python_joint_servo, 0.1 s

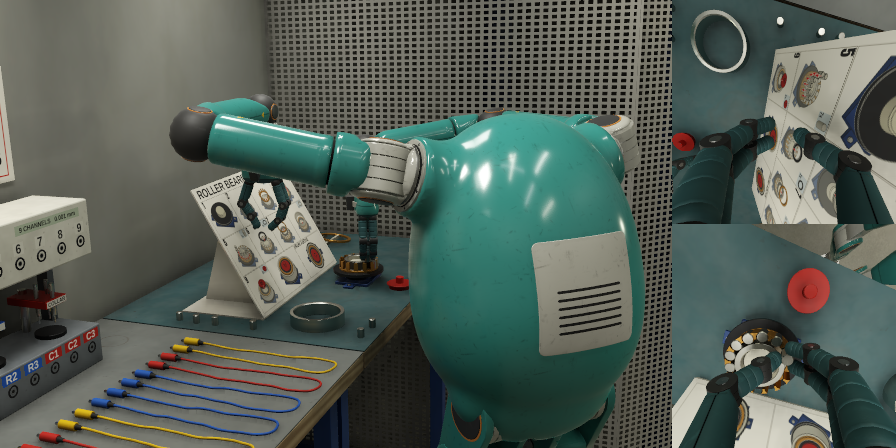R joints 102 18 -81 78 93 -83 -80, 435 96 76, 0 0 -100, -94 34 0, 3, tips 0 -10 145, 12 9 146, -12 11 147. L joints 87 89 -67 111 -77 90 100, 414 341 180, 0 1 -100, 54 84 1, 20, tips 0 19 146, 12 -17 147, -12 -18 147. Torso joints 476. Base. Camera -1209 794 577, 91 -34 -24, -36 -93 -3
right.servo_j([1.776, 0.310, -1.408, 1.361, 1.618, -1.447, -1.393])
right.gripper.move(0.003)
right.move_thumb(0.000, -0.010, 0.145)
right.move_index(0.012, 0.009, 0.146)
right.move_middle(-0.012, 0.011, 0.147)
left.servo_j([1.524, 1.556, -1.176, 1.943, -1.351, 1.576, 1.749])
left.gripper.move(0.020)
left.move_thumb(0.000, 0.019, 0.146)
left.move_index(0.012, -0.017, 0.147)
left.move_middle(-0.012, -0.018, 0.147)
torso.move(0.476)
base.move(0.000, 0.000, 0.000)

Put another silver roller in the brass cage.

right.servo_j([1.769, 0.305, -1.412, 1.357, 1.610, -1.440, -1.393])
right.gripper.move(0.000)
right.move_thumb(0.000, -0.006, 0.144)
right.move_index(0.012, 0.007, 0.145)
right.move_middle(-0.012, 0.007, 0.145)
left.move_index(0.012, -0.018, 0.147)
left.move_middle(-0.012, -0.019, 0.146)
